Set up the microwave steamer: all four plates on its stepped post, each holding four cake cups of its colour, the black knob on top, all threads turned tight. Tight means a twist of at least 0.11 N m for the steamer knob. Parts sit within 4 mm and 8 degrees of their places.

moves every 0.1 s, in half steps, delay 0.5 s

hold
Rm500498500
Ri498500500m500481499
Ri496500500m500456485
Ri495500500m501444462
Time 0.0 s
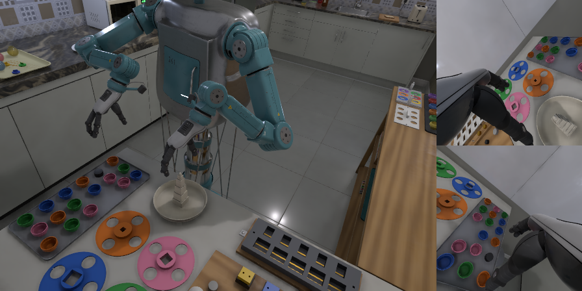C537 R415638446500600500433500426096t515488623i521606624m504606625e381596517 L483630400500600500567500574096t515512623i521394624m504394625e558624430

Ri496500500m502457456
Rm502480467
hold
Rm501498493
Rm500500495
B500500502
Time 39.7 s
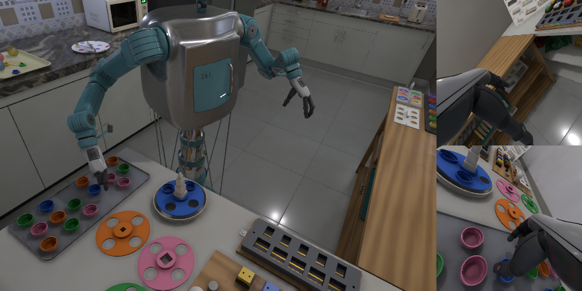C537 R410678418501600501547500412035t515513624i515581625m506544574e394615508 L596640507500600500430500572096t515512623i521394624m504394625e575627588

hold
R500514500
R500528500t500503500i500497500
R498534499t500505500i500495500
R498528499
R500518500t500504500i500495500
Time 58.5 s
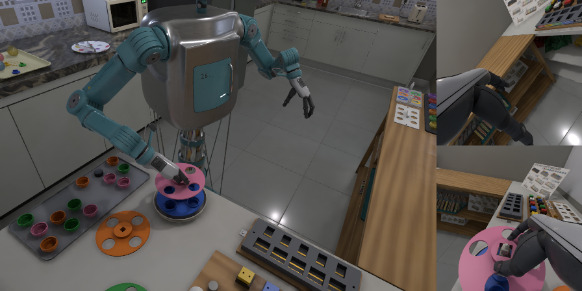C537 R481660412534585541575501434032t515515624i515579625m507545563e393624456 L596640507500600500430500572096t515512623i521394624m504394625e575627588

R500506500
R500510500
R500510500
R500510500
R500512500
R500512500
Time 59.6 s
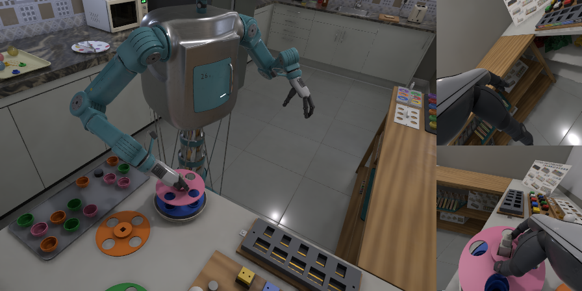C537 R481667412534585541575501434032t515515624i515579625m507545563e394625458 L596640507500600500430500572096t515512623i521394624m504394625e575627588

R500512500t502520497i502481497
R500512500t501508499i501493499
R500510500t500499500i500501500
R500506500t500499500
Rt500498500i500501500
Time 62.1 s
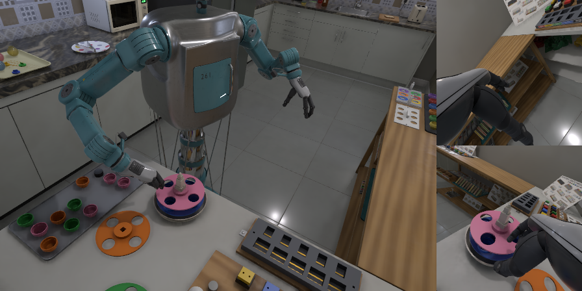C537 R456668412515594531594496466032t515514624i516579625m506543574e387617459 L596640507500600500430500572096t515512623i521394624m504394625e575627588

R416518540481468505500e514514565
R417518541481468505500e516512560
R421518539482470503500e518514551
R432516532486474504500e520516542
R450514523489480504500e517514530
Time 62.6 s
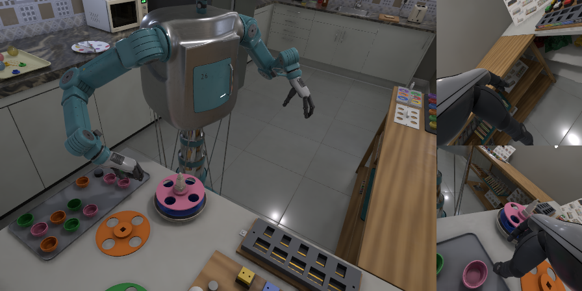C537 R434673422506598517600495494034t515513624i515580625m506543574e382612474 L596640507500600500430500572096t515512623i521394624m504394625e575627588

R469508516493488502500e509504515
R486504507
hold
hold
R501514498
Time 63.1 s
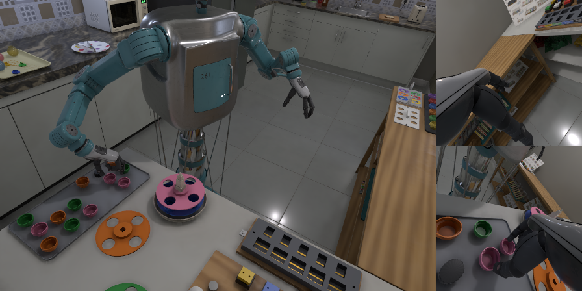C537 R414678431501600502598499520034t515513624i515580625m506543574e386616489 L596640507500600500430500572096t515512623i521394624m504394625e575627588

R501528498t500504500i500497500
R500534497t500506500i500495500
R501530498
R500518500t500504500i500496500
Rt500503500i500496500
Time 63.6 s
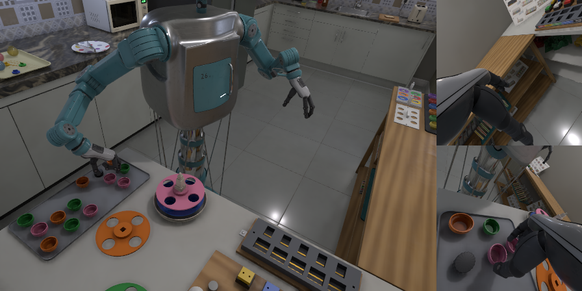C537 R411679432500600500597500523034t515513624i515580625m506543574e387616491 L596640507500600500430500572096t515512623i521394624m504394625e575627588

Rt500501500i500498500
Rt500505499i500495499m500500498
Rt501510499i501491499m500500497
R500488500i501491499m500500497
R500468500500498500500t500511499i501490499m500500497
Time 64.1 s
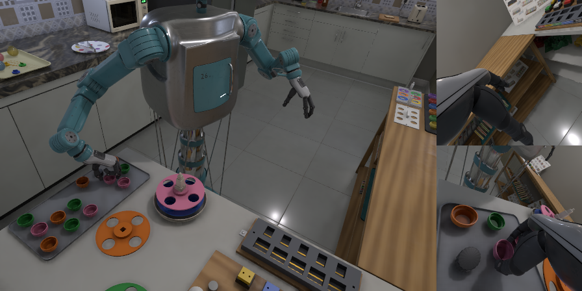C537 R412685432500600500597500523026t515518624i515575625m506543574e389618490 L596640507500600500430500572096t515512623i521394624m504394625e575627588

R510448498500496500500t500511498i501489498m500500497
R525434495500494500500i501488498m500500497
R553440489500494500500m500500497
R578460484500492500500m500500497
R596478480500492500500
R603482478501492498500m500500497
R603482478501494498500
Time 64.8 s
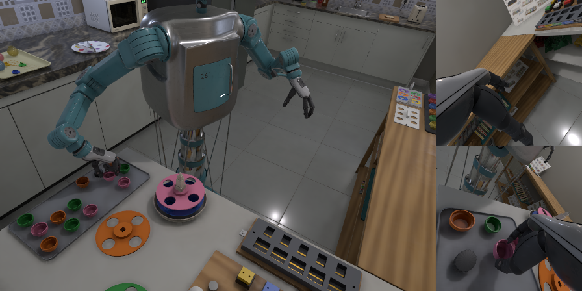C537 R412679432500600500597500525023t515520624i516574625m506543570e387616490 L596640507500600500430500572096t515512623i521394624m504394625e575627588

R602482480500494500500
R602482480500492500500m500501498e526534431
R602482480500492497500
R597484479500492497500
R592486479500492500500
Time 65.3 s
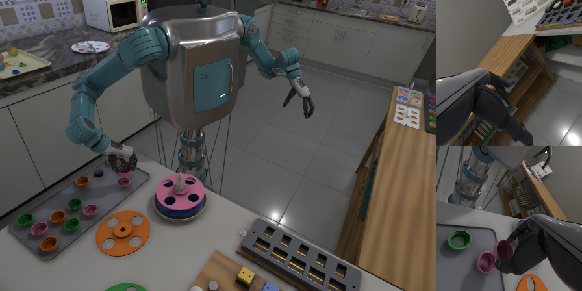C537 R432669428500600500595500531023t515520624i516573625m506543566e387618482 L596640507500600500430500572096t515512623i521394624m504394625e575627588

R574496486500494500500
R546512491
R521518496500498497500
R507512498
R502504501
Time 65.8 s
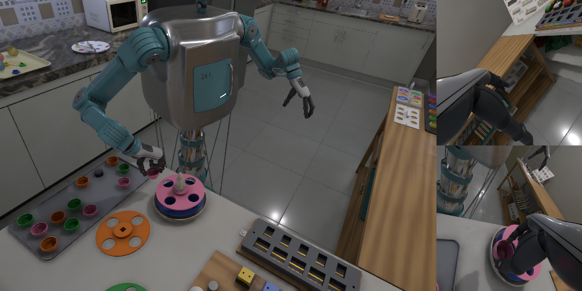C537 R458665422500600500593500537024t515520624i516573625m506544563e394626464 L596640507500600500430500572096t515512623i521394624m504394625e575627588

hold
hold
R500512500t501509499i500492499
R500526500t500503500i500497500
R500530500t500499500i500501500
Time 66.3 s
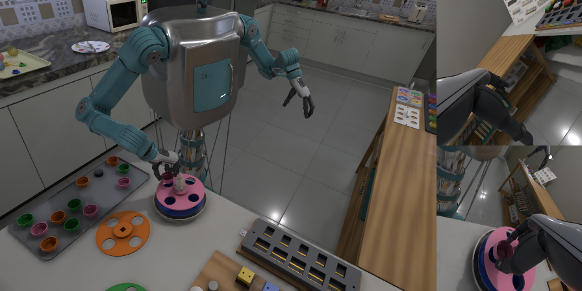C537 R470666420500600500591500541024t515520624i516573625m506544563e399629455 L596640507500600500430500572096t515512623i521394624m504394625e575627588

R500526500t500498500
R502516501t500498500i500502500
Rt500498500i500502500
Rt500495500i500505500m500500502
Rm500499506
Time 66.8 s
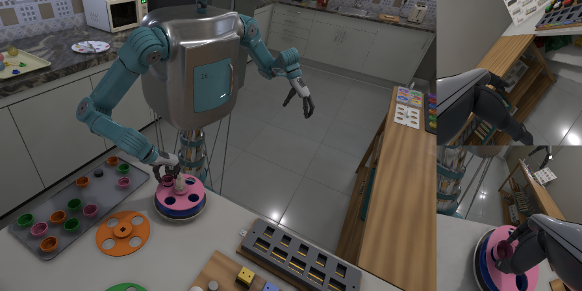C537 R470670420500600500591500540025t515520625i515574626m506544563e399629456 L596640507500600500430500572096t515512623i521394624m504394625e575627588

hold
Rm500500506
R497490500i500501500m500500506
R492474504500502500500m500500505
R472466516500506500500e480490528
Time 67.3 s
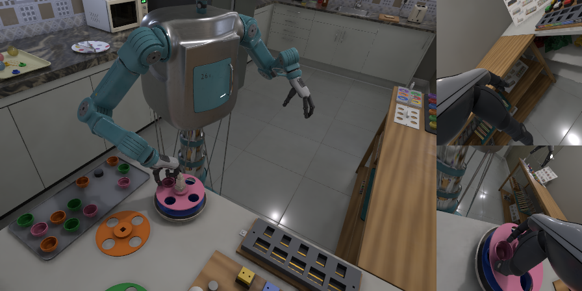C537 R470672420500600500591500541031t515515625i515578625m506544564e400630457 L596640507500600500430500572096t515512623i521394624m504394625e575627588

R442472530500512500500e464482563
R418490534500518500500m500500501e458476589
R409510523500522500500e465474593
R405526512502524501500
R402536505502524501500
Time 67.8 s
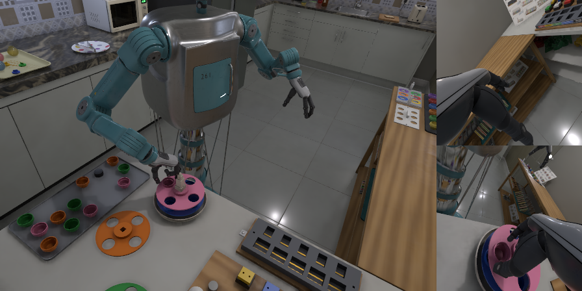C537 R469669420500600500592500540034t515513624i515581625m506543573e399629457 L596640507500600500430500572096t515512623i521394624m504394625e575627588

R404538504500522500500
R408536505499520502500
R421530505499518502500
R441522503500514503500
R465514502502508501500
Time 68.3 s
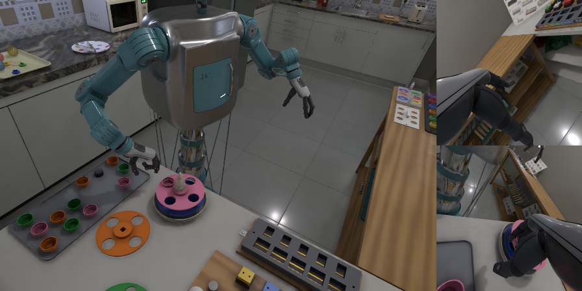C537 R447670426500600500597500522034t515513624i515581625m506543574e391624477 L596640507500600500430500572096t515512623i521394624m504394625e575627588

hold
hold
hold
hold
R500514500
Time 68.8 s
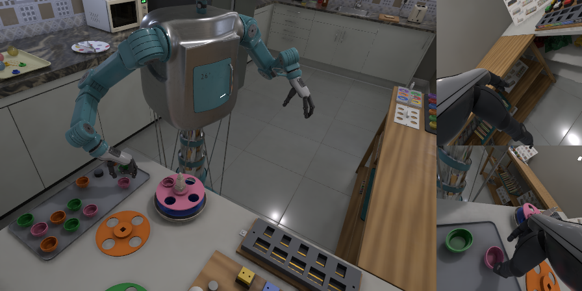C537 R427677428500600500600500507034t515513624i515581625m506543574e389619490 L596640507500600500430500572096t515512623i521394624m504394625e575627588

R500528500t500503500i500497500
R501534498t500505500i500495500
R500532500
R500520500t500504500i500495500
Rt500504500i500496500
Rt501500500i500499500
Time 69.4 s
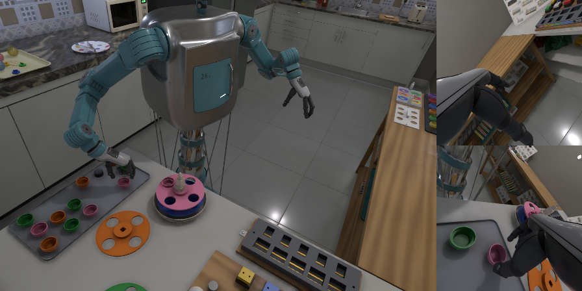C537 R426679428500600500600500507034t515513624i515581625m506543574e389619490 L596640507500600500430500572096t515512623i521394624m504394625e575627588

Rt500504499i500496499m500500499
Rt501508499i501491499m500500497
R500486500t500511498i501489498
R500464500m500500497
R513442500t500512498i501489498m500500497
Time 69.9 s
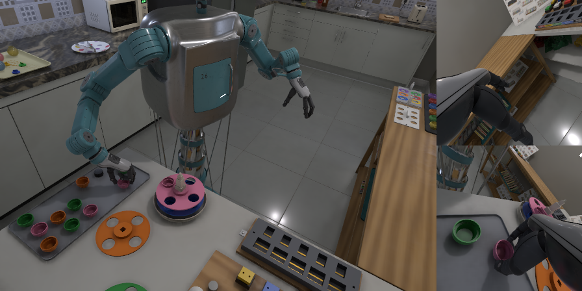C537 R426685428500600501600500506026t515518625i515575626m506543574e391621490 L596640507500600500430500572096t515512623i521394624m504394625e575627588

R537432499m500500497
R567436498m500500497e503506490
R592454495m500500497e512522476
R606466494498500499500
R610472495m500500497
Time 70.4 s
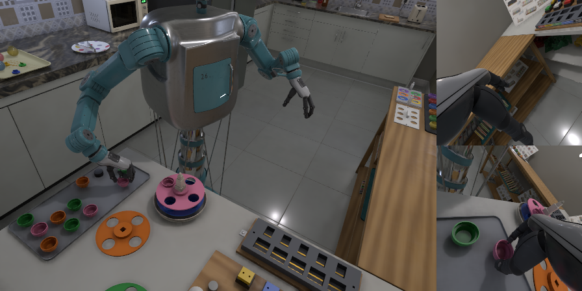C537 R426682428500600500600500507024t515519624i515573625m506543571e390620490 L596640507500600500430500572096t515512623i521394624m504394625e575627588

R612472496
R612470496m500500497
R610470495e545542426
R610472495e556544422
R608482495m500501499e562540427
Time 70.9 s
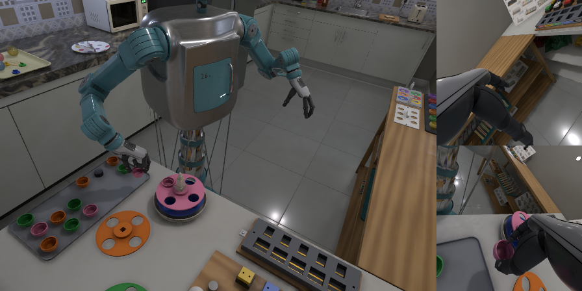C537 R444668427499600500600501506024t515519624i515573625m506544567e391622485 L596640507500600500430500572096t515512623i521394624m504394625e575627588

R599502496e564536444
R574524498
R541538500
R513534500
R502518501
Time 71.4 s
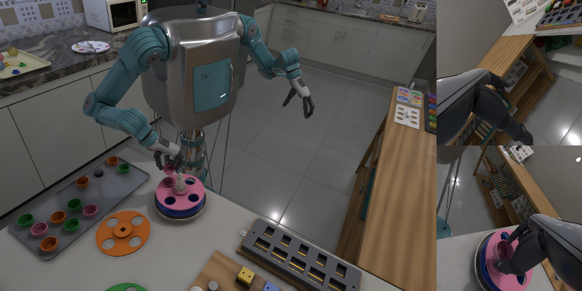C537 R473661425499600500600501506024t515519624i515573625m506544563e400632467 L596640507500600500430500572096t515512623i521394624m504394625e575627588

R500506500
hold
hold
R500512500t501509499i501492499
R501526498t500503500i500497500
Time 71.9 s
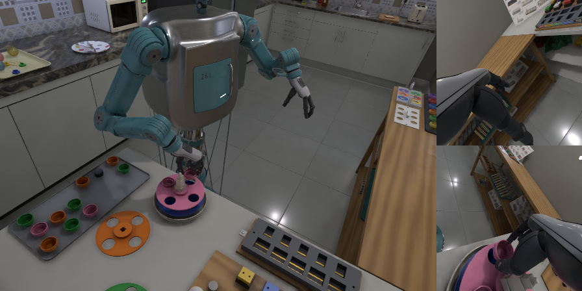C537 R489666425500600500600500506025t515519624i515573625m506545563e411638460 L596640507500600500430500572096t515512623i521394624m504394625e575627588

R501530498t500499500i500501500
R501526498t500498500i500501500
R500516500t500498500i500502500
Rt500498500i500502500
Rt500495500i500505500m500500502
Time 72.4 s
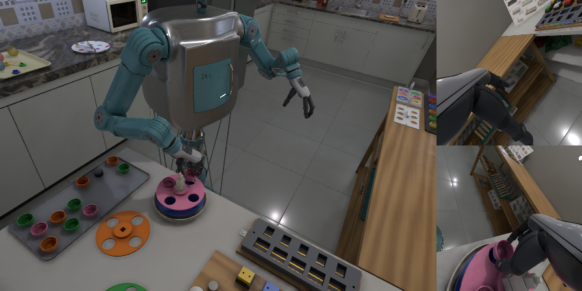C537 R489667425500600500600500506025t515519624i515573625m506545563e411638461 L596640507500600500430500572096t515512623i521394624m504394625e575627588

Rt500496500m500499506
hold
Ri500502500m500500506
R500486500m500500506
R501464498500504500500m500500505
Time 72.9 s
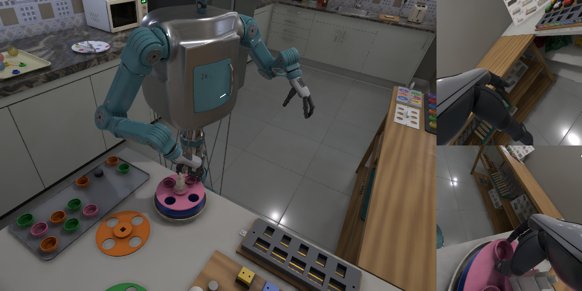C537 R489672424500600500600500506028t515517624i515576626m506545563e411639463 L596640507500600500430500572096t515512623i521394624m504394625e575627588

R487448503500512500500e497498503
R463446514500522500500e479492532
R434466518500526500500m500500501e455480561
R408494515500522500500e440464583
R400514499502522501500e446460585
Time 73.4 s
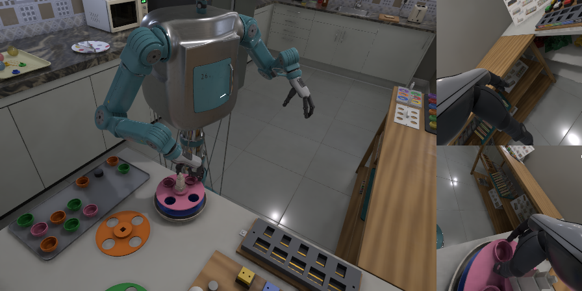C537 R489671425500600500600500506034t515513624i515580626m506544571e411639462 L596640507500600500430500572096t515512623i521394624m504394625e575627588

R410520478502528501500
R415520462500532500500
R410522452499530502500
R402524446499528502500
R401524445500528500500e490490515
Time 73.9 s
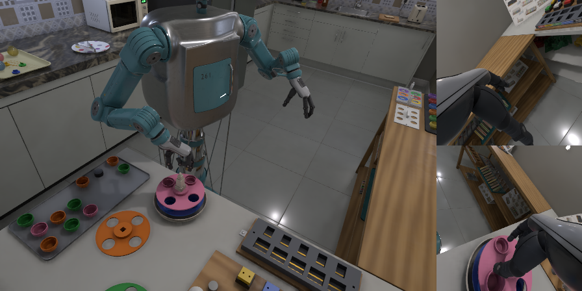C537 R477662427500600500599500490034t515513624i515581626m506543574e403635473 L596640507500600500430500572096t515512623i521394624m504394625e575627588

R401524445500530500500e495494509
R399524446499530502500e496496502
R399522446499528502500e495496493
R401522445499528502500
R404522447500528503500
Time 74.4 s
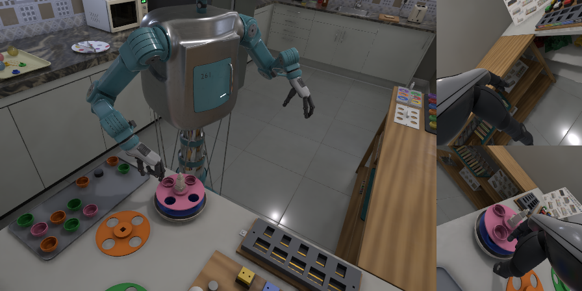C537 R453667418500600500594500465034t515513624i515581626m506543574e396627485 L596640507500600500430500572096t515512623i521394624m504394625e575627588

R407522450500528503500
R420518455499524502500
R440514466499518502500
R464508478499510502500
R485504490
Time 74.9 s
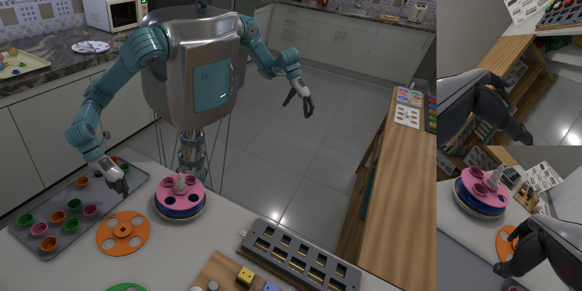C537 R427673403501600500581499442034t515513624i515581626m506543574e394626485 L596640507500600500430500572096t515512623i521394624m504394625e575627588

hold
hold
hold
R500516503
R500530503t501503500i500497500
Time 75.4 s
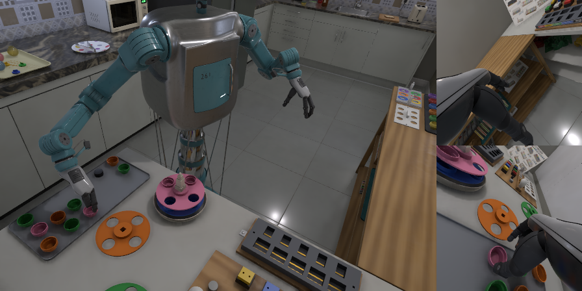C537 R408678394500600500569500428034t515513624i515581626m506543574e393626479 L596640507500600500430500572096t515512623i521394624m504394625e575627588

R499536502t501505500i500495500
R499532502
R500520500500502500500t500504500i500495500
Rt500504500i500495500
Rt500504500
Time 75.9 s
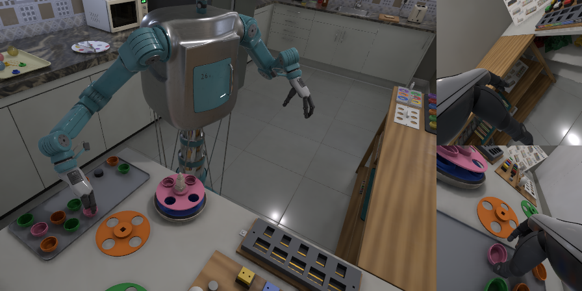C537 R408680393500600500569500428034t515513624i515581626m506543574e393626479 L596640507500600500430500572096t515512623i521394624m504394625e575627588

Rt500502500
Rt500506499i501493499m500500498
R499488502t500510498i501489498m500500497
R499466502m500500497
R520452501t501512498i501488498m500500497
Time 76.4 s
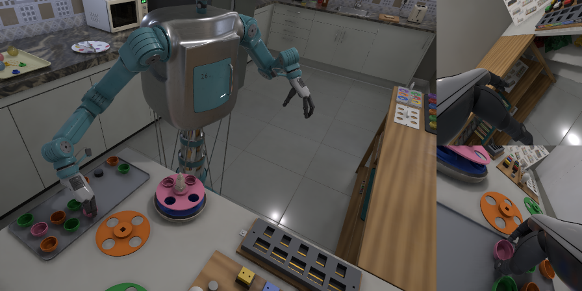C537 R408685393500600500569500427026t515518625i515574626m506543574e395628479 L596640507500600500430500572096t515512623i521394624m504394625e575627588

R556456504m500500497
R588466510m500500497
R602470511m500500497e522518505
R605474511e527524499
R606476512t501510499i501489498m500500497e528526492
R608476511i501490498m500500497e528526484
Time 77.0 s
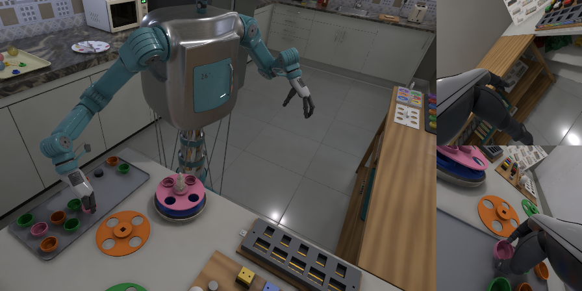C537 R409679394500600500569500427024t515519624i515573625m506544571e394626480 L596640507500600500430500572096t515512623i521394624m504394625e575627588

R608476511501498498500m500500497e533528478
R608476511t501509498i501491498m500501498
R606476512t501508499i501492499m500501498
R605476511t500507499i500493499m500501499
R600478510t500510499i501491499
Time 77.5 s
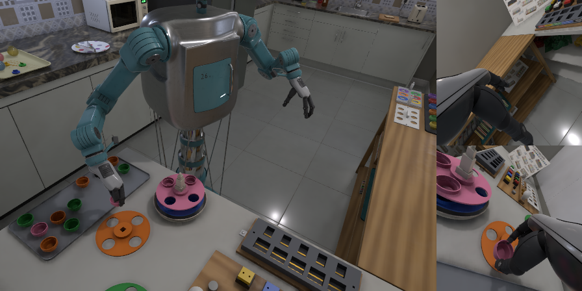C537 R434672396499600500569500427024t515519624i515573626m506544567e399631481 L596640507500600500430500572096t515512623i521394624m504394625e575627588

R580490509i501490498
R550510505i501491498
R524518502t500507499i501492499
R509510502t500506499i501494499m500500501
R502502501
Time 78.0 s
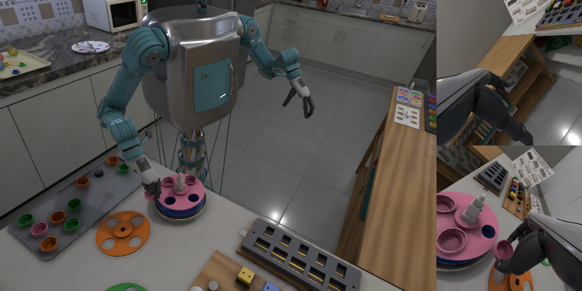C537 R462665399500600500569500428025t516519624i515573626m506545563e409638473 L596640507500600500430500572096t515512623i521394624m504394625e575627588

Rm500500502
hold
R500502500t500506499i500495499
R498514499t500502500i500498500m500500499
R498526499t500499500i500501500
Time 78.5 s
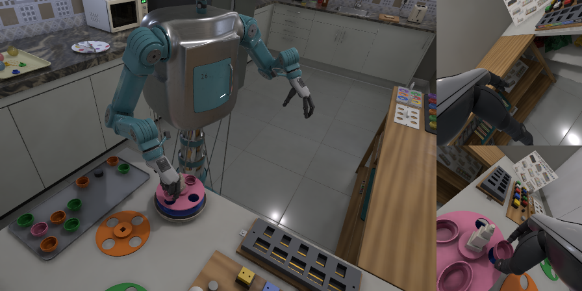C537 R474666400500600500569500428025t515519625i515573626m506545563e416642470 L596640507500600500430500572096t515512623i521394624m504394625e575627588

R500530500t500498500i500501500
R500526500t500498500i500502500
R501516498t500497500i500502500
Rt500495500i500506500m500500502
Rt500496500m500499505
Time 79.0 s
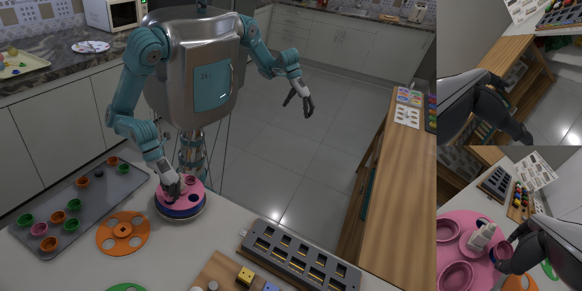C537 R474668400500600500569500428026t515518625i515573626m506545564e415642470 L596640507500600500430500572096t515512623i521394624m504394625e575627588

R500500500i500506500m500500506
Ri500503500m500500506
R500488500500502500500i500501500m500500505
R500466500m500499504e506502492
R481460495500504500500i500499500
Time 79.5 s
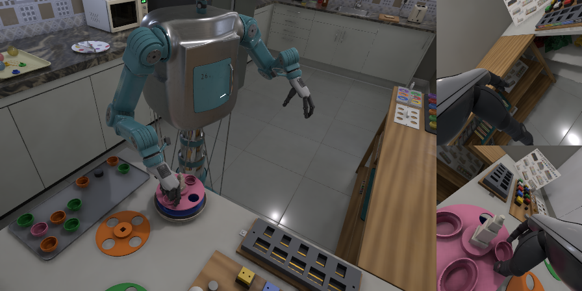C537 R474672400500600500569500428032t515514625i515578626m506545565e416642472 L596640507500600500430500572096t515512623i521394624m504394625e575627588

R450476485500510500500t500501500
R420494478500514500500m500500501
R403506473500516500500
R398512470500516500500
R396514469500516500500
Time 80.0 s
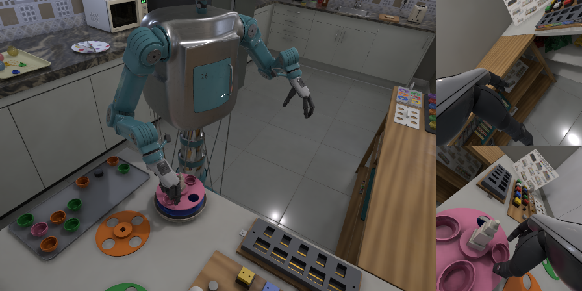C537 R474668400500600500569500427035t515512625i515582626m506544573e416642471 L596640507500600500430500572096t515512623i521394624m504394625e575627588

R395514471499516502500e473482514
R396514472499516502500e478484511
R396514472500516500500e478484505
R396514472500516500500e478484498
R396516472500514500500e479486494
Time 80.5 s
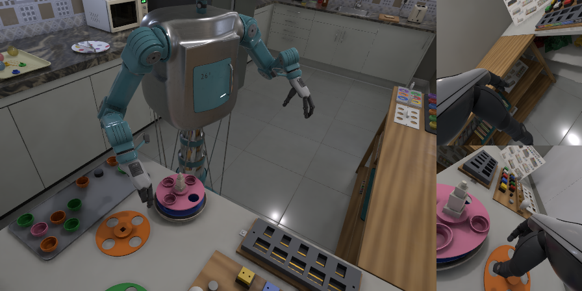C537 R452668394501600500559500419034t515513625i515581626m506543574e408638474 L596640507500600500430500572096t515512623i521394624m504394625e575627588

R398514470499514502500
R396514469499516502500
R395514471500516503500
R396514472500516503500
R398512470499516502500
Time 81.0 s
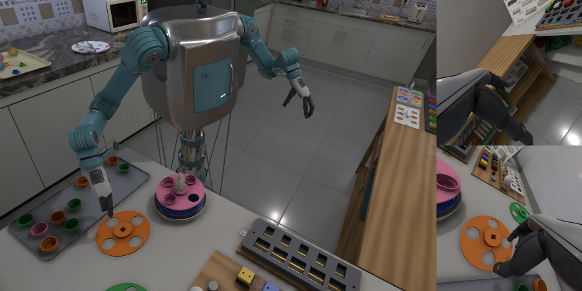C537 R425672386501600500547500412034t515513625i515581626m506543574e401633476 L596640507500600500430500572096t515512623i521394624m504394625e575627588

R399512472500516500500
R405512474500514500500
R420512478499512502500
R441508483499510502500
R464504491
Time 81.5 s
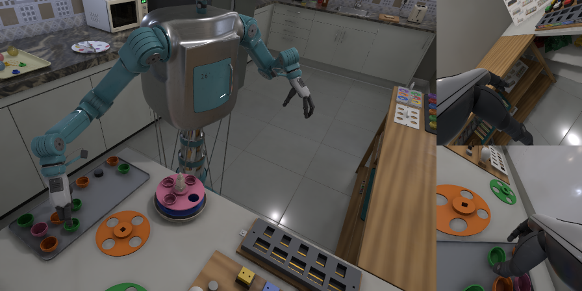C537 R398675379500600500534500406034t515513625i515581626m506543574e396629472 L596640507500600500430500572096t515512623i521394624m504394625e575627588

R484500495
hold
hold
hold
R502516501
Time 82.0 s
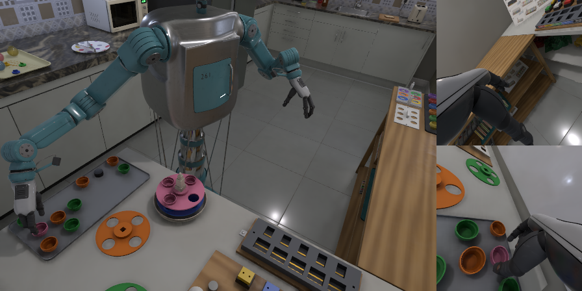C537 R377678373501600500524500403034t515513625i515581626m506543574e393625463 L596640507500600500430500572096t515512623i521394624m504394625e575627588

R502530501t500502500i500497500
R503536500500502500500t500504500i500495500
R500532500t500504500
R500520500t500505500i500494500
Rt500504500
Rt500504500
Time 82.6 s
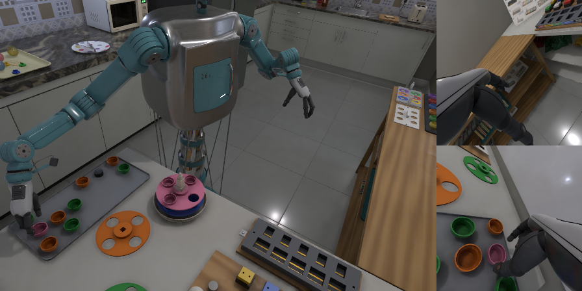C537 R376679373500600500524500403034t515513625i515581626m506543574e393625462 L596640507500600500430500572096t515512623i521394624m504394625e575627588

Rt500502499i500496499
Rt501507499i501492499m500500498
R500488500t500511498i501488498m500500497
R500466500t501511498m500500497
R504438501t501513498i501488498m500500497
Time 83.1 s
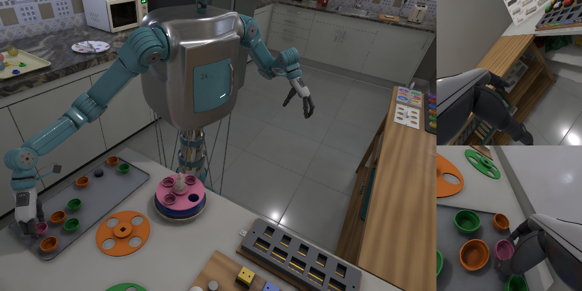C537 R376685373500600500523500403026t515518625i515574626m506543574e395626461 L596640507500600500430500572096t515512623i521394624m504394625e575627588

R509414502500502500500m500500497
R532418505t501512498m500500497
R568446509500504500500t501511498m500500497
R597474514503506500500i501489498m500500497e520524526
R609488515t501510499i501490498m500500497
R611494513500504500500t501509499i501491498m500500497
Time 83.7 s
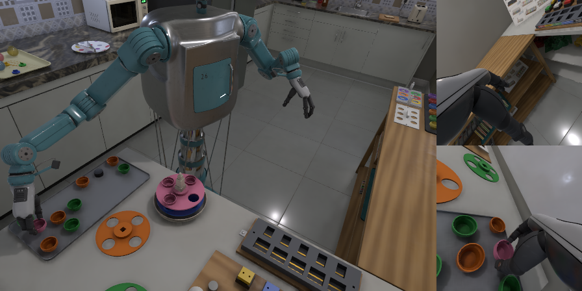C537 R377679373500600500523500403024t515519624i515573625m506543571e393625462 L596640507500600500430500572096t515512623i521394624m504394625e575627588

R609498515m500500497
R611498516500502497500t501509499m500501498
R609498515501504498500t501510498
R609496515t500512498i501490498m500501499
R609496515500502500500t501513498i502489498
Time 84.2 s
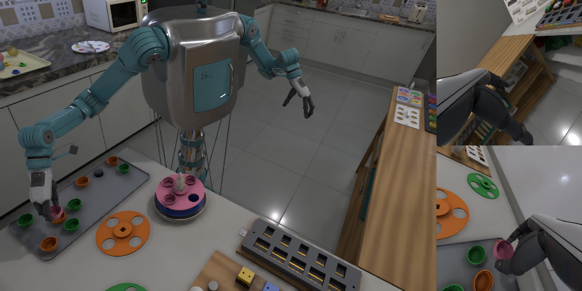C537 R395666375499600500519501402024t515519624i515573626m506544566e394627469 L596640507500600500430500572096t515512623i521394624m504394625e575627588

R610496517500502497500
R608496516501504498500t501512498
R609498515i501488498
R609498515500504500500e566530482
R611496516
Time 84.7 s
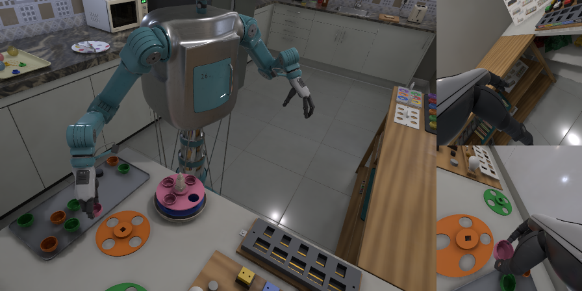C537 R423665379499600500516500401025t515519624i515572625m506544563e403634470 L596640507500600500430500572096t515512623i521394624m504394625e575627588

R611496516500504500500
R609496515
R609496515501504498500e560510471
R605496526t501511499i500489498e548506472
R597496543500504500500e535504479
